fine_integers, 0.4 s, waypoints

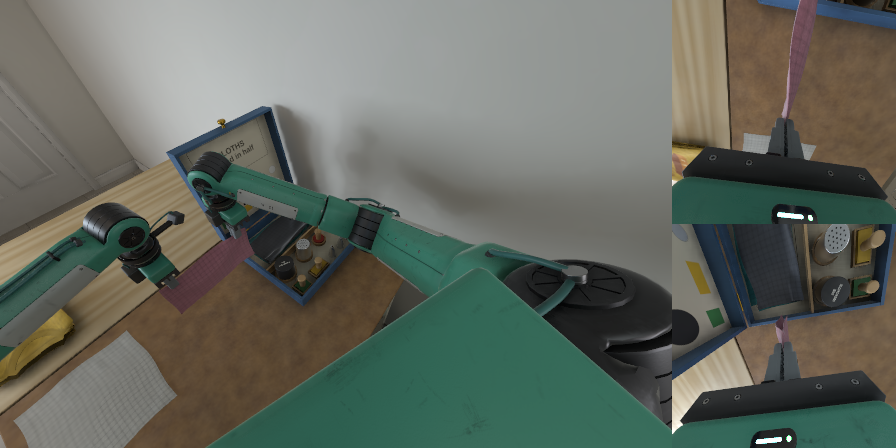R 651 -40 967, 5 2 -100, -93 -37 -6, 2. L 583 136 965, 5 2 -100, -93 -36 -5, 2. Base. Head -31 49. Camera 123 -39 1519, 56 -35 -75, -52 -85 0
65071,-4028,96650,-25578,17413,-507,215,58275,13559,96496,-25555,17515,-509,211,0,0,0,-5482,8483

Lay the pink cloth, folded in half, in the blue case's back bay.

72683,-17367,96541,-25111,17175,-922,0,65678,234,96358,-25189,17260,-953,0,13,4,6,-5479,8482
